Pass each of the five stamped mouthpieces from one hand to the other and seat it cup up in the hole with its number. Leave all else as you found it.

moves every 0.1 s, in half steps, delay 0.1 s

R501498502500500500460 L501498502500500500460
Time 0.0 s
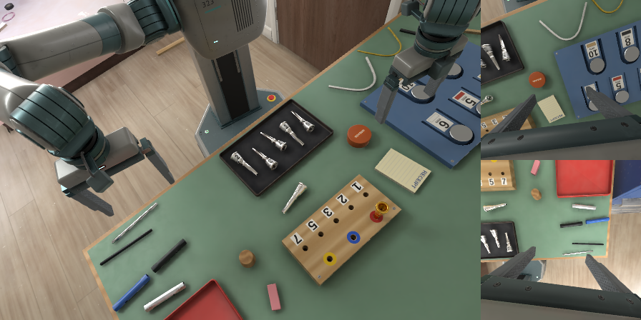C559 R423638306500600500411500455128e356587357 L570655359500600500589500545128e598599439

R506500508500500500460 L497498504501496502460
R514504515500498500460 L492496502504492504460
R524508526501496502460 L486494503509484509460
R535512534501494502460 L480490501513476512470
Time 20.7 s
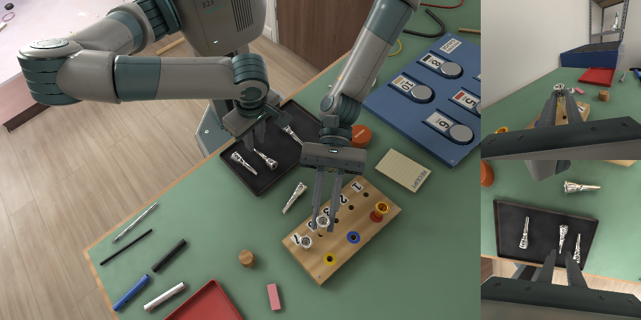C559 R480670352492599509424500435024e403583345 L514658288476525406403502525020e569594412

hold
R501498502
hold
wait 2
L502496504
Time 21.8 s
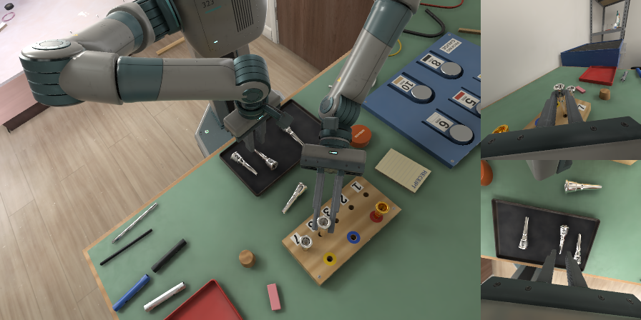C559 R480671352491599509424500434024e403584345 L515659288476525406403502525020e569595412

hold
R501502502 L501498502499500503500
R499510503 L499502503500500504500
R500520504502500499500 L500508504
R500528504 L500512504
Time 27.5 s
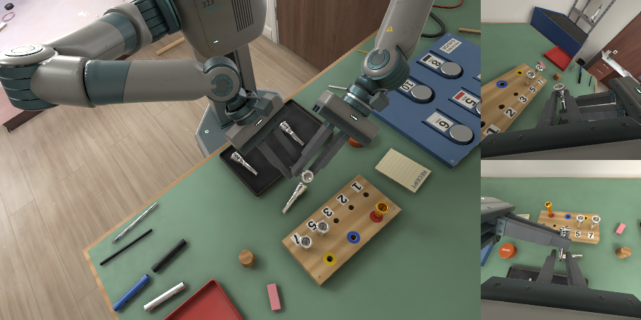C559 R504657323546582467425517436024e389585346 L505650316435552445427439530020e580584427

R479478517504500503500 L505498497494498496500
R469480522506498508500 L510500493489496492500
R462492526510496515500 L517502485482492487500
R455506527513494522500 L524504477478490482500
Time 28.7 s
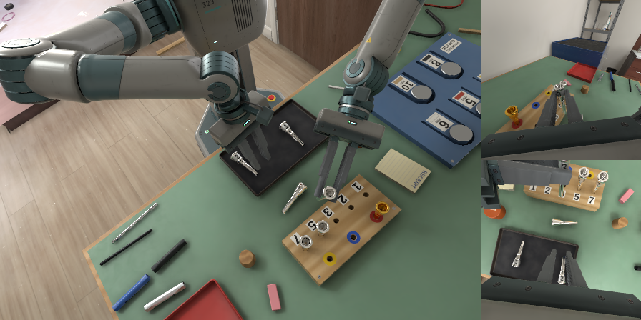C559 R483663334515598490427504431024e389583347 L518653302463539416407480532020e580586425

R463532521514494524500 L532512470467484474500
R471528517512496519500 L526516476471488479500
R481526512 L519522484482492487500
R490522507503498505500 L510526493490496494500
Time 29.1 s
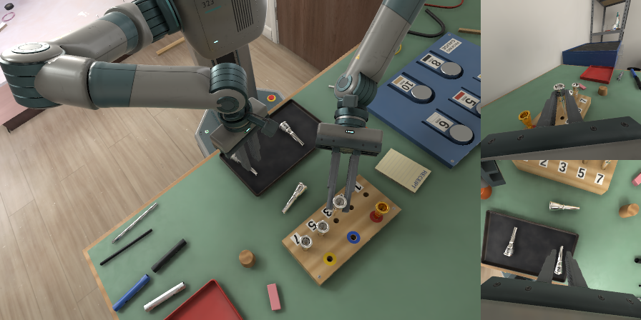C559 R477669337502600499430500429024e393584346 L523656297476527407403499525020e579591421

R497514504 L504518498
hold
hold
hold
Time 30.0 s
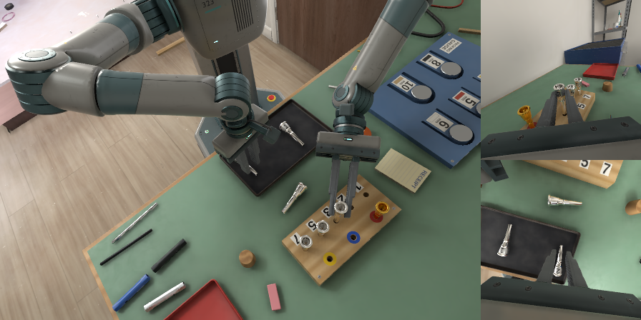C559 R477674338499600500430499428024e394587344 L524661296477525406403502524020e579597419

R499532503 L500522504
R499526503 L499524503
R500522504 L501524502
R501516502 L501520502
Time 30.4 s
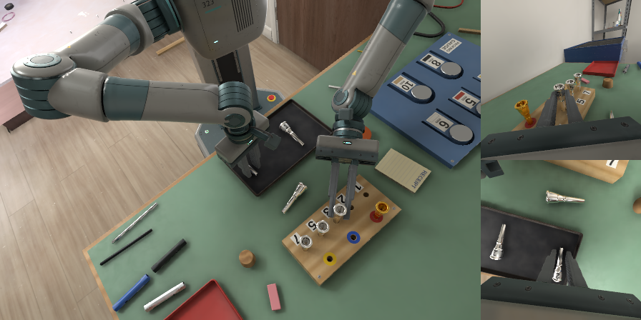C559 R476680338499600500430499428024e395589343 L524665296477525406403502524020e580600418

R501510502 L499514503
R501504502
hold
hold
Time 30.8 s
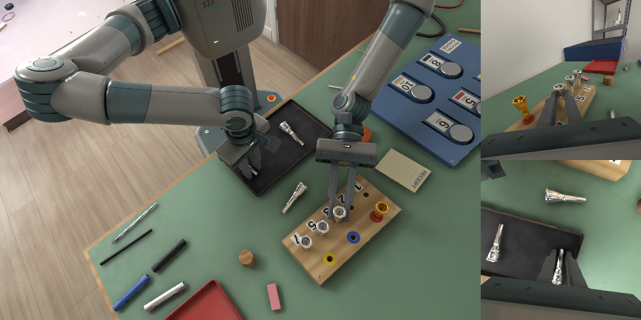C559 R476682338499600500430499428024e395590343 L524668296477525406403502524020e580603418

hold
hold
L499500503
hold
hold
R501498502500500500476 L499502503500500500515
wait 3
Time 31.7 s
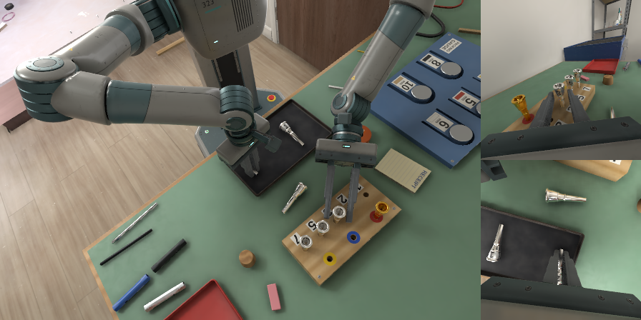C559 R477682338499600500430499428010e395590343 L524668296477525406403502524035e580603417

R499490503 L502494508
R499478503 L504492521e521510514
R506462504503504501500 L508486538497502499500e536514527
R519452506511510504500 L511480557496506496500e550514542
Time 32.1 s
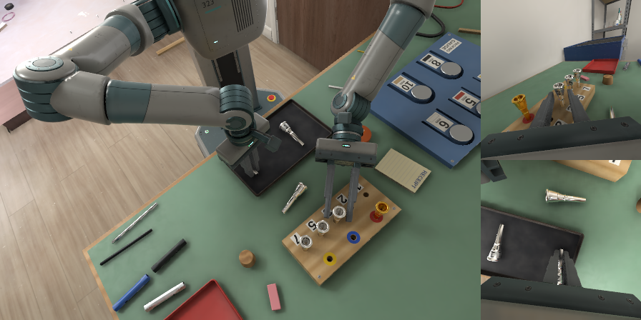C559 R476681338499600500430499428010e395590343 L524668297477525406403503524035e581603418

R537448511519518506500 L511474571490514494509e562514556
R550452515526524507500 L509470580484522490500
R557460516531526509500 L508470583480528488500
R561466519533528508500 L504472583479532486500
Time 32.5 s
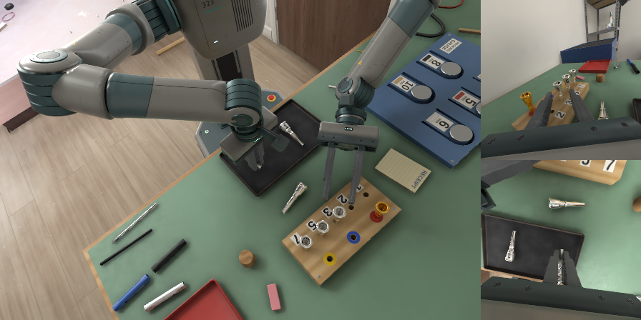C559 R481673339497600509424504435010e401588343 L526664308472521406405507530044e591605427

R563470518534528510500e584518494 L502470580477534485500
R563470518533530508500e580520495 L499472579477536485500
R563472518533530508500e580526495 L498470577477536485500
R564472517533530508500e576534495 L498472577477536485500
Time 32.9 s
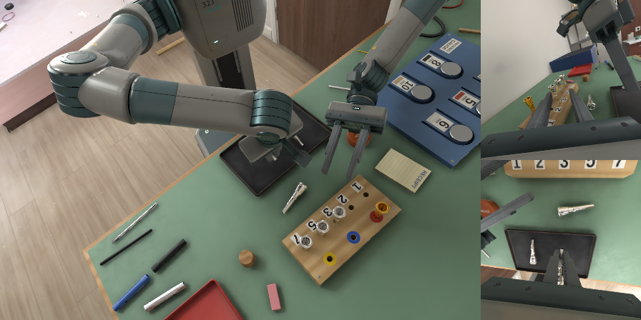C559 R492668342495595530414511450010e414590343 L526660321456513411413520545044e603613441

R557474516530526507500e571530498 L493474571478532487500e550624582
R547478512525522505500e547520501 L496480558481526489500e536632571
R535484512521516505500e545526500 L505486542486516489500e523600551
R529486508516514505500e545526500 L509488531488512490500e513532531
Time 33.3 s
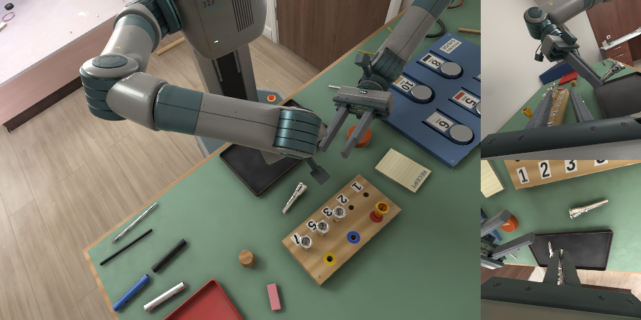C559 R502663344497588547407514467010e425594342 L525655333441506420425533558044e612629455

R531486509518516504500e545530500 L501486538487516491500e506462517
R543478510523520506500 L489480555484524490500e501408506
R551474512528524506500 L487480572482532487500e497388508
R553474512529524508500 L489478575478534484500
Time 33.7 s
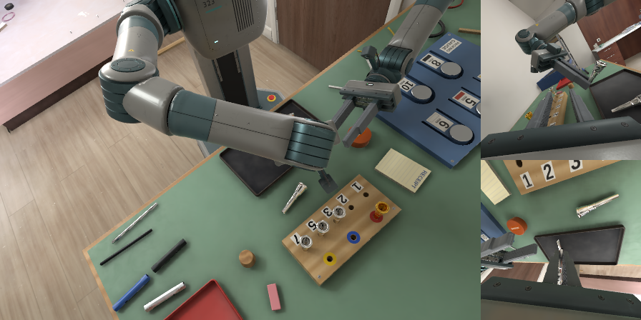C559 R509661345499582557403514478010e431598343 L527653339434504425433542561044e614629461

R546478511523522506500 L487478572478534484500
R536482509518516504500 L479478564478534484500
R524488508513512503500 L467480550481530485500
L454486523487524488500
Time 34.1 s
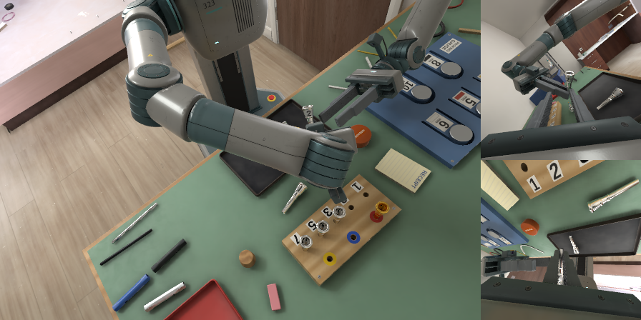C559 R517657347504573568401512493010e440604344 L525650351421502438449555566044e614616464

L445492498492514493500
L450496485
L465498484
hold
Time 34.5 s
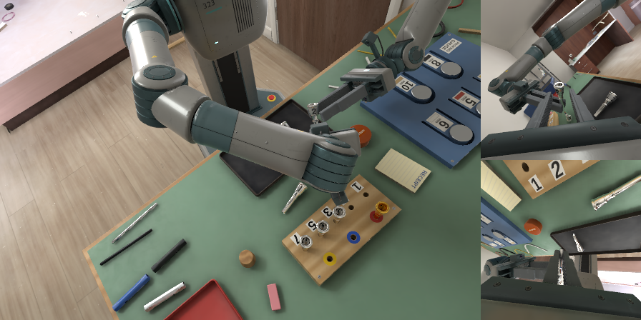C559 R519656348505571570401511496010e442605344 L517648353415502447459562567044e611612458

L493498499500500500500
hold
hold
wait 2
R494498501 L496498500
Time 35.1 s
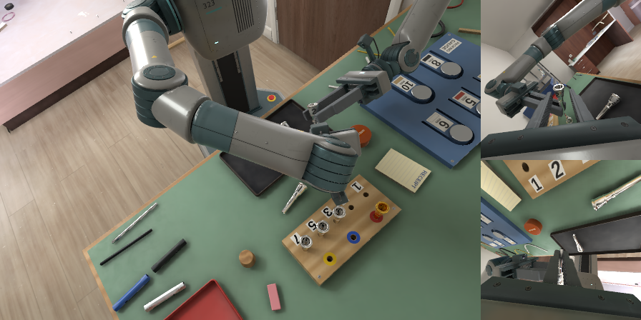C559 R519656348505571570401511496010e442605344 L515648352415502447459562567044e611613456

L495498498
R494498501
hold
hold
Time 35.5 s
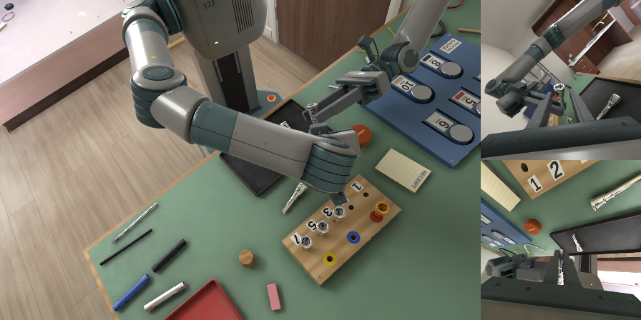C559 R519657347505571570401511496010e441605344 L515648352415502447459562567044e611613456

L498498501500500500460
L498498501500500500460
L498498501500500500473
hold
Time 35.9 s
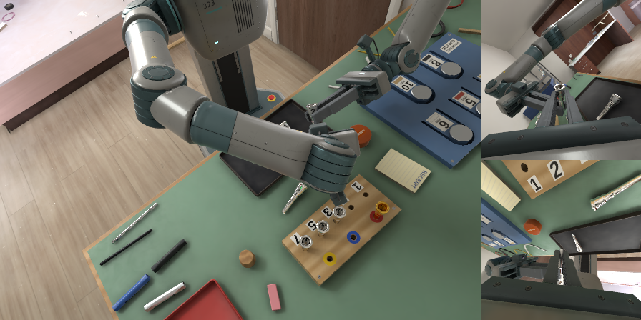C559 R519657347505571570401511496010e441605344 L515648352415502447459562567020e611613456

R496498502502500499514
hold
hold
hold
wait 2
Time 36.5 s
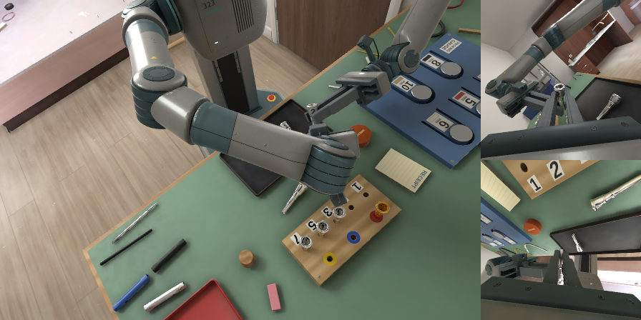C559 R519657347505571571401511496010e441605344 L515648352415502447459562568020e611613456

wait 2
L496498502
R497492495
R495482487
R482476478493496499500
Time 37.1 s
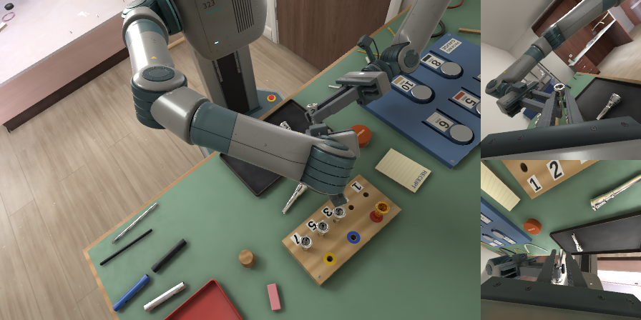C559 R519656347505570571401511496024e441605344 L515648352415502447459562567020e611613456

R464474473486492498500
R441478476478486496500 L501498493503498501500
R425486480472480494500 L504498482508494503500
R417494486467476492500e420446497 L510500462514490506500
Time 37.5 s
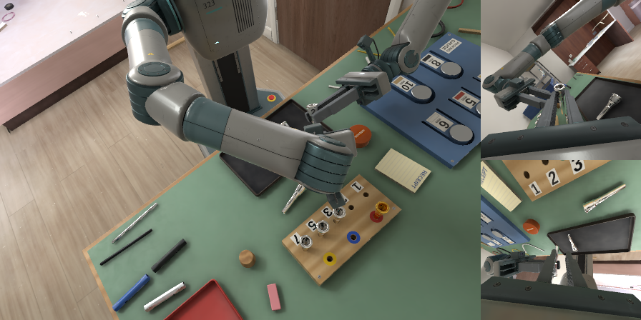C559 R514653343503575566401512492024e439602344 L515648351415502447459561568020e611613456

R418502492465476493500e418444501 L515504445522484509500
R430508499463476494500 L522506428529480512500
R445512507463476494500 L529506416534476514500
R466518517463476494500 L530508409535474516500
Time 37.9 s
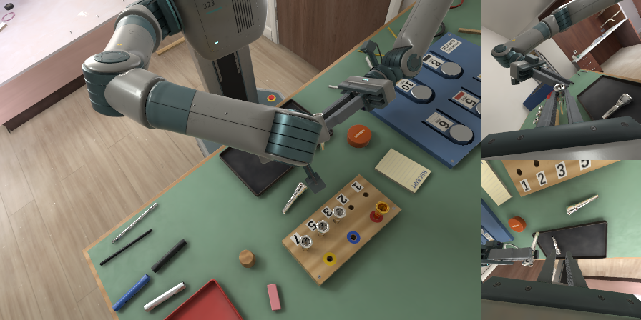C559 R501653341499587550404513475024e424592344 L518649343420505441451551571020e609612452

R486524525465476493500 L534508407537472515500
R507530537465476493500 L534508407537472515500
R527536545465476493500 L534508407537472515500
R540540554465476493500e530470519 L534510407537472515500
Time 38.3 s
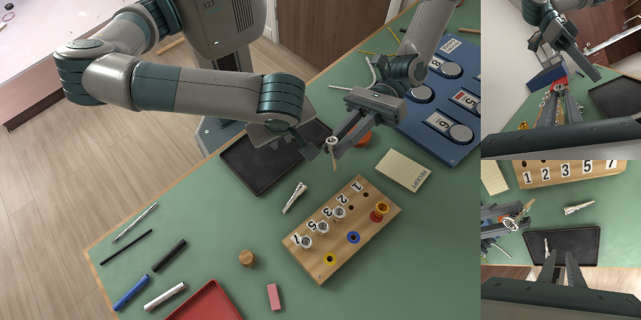C559 R497657344497595530409510459024e417585345 L524651327428512431436530571020e604609445

R549544558465476493500 L532514408537474515500
R549544554468478494500 L531516415534474514500
R544542547472482494500 L526520427530478512500
R530538534481486494500 L519526448522482509500
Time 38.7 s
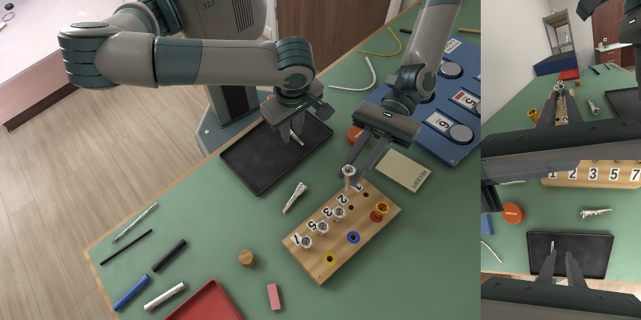C559 R505665353498600509416503445024e423580349 L530653311438521425424508565020e596602435

R518532522 L510530470
R507522510496496497500 L504524489505494502500
L501514497
R499502503
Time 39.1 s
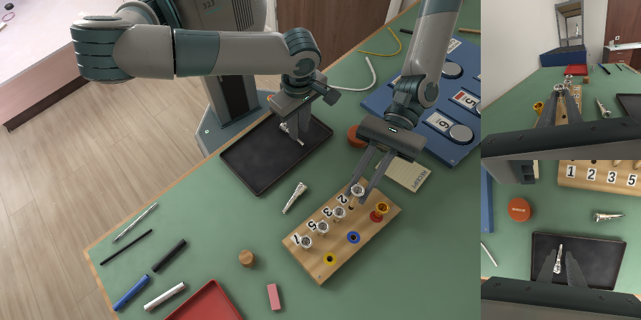C559 R509671357500600501420500440024e427580350 L532658304443526422419499559020e592602430

hold
hold
hold
hold
